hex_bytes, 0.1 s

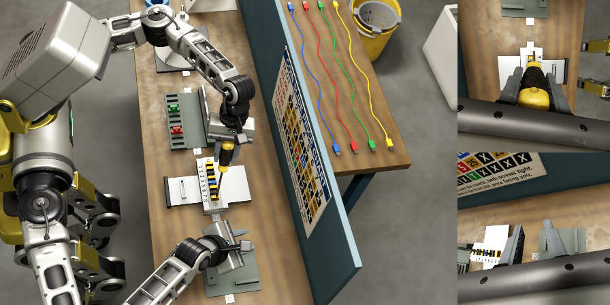R 132 1149 466, 61 65 45, 38 26 -89, 30. L 78 1108 674, -8 95 -29, -100 -6 5, 33. Base. Camera 2166, 7 85 53, 100 -8 0

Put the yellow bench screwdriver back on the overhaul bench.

7FB7F680080B7FC7F7B9B7E67F07DE7DB8435C1FFF800800800
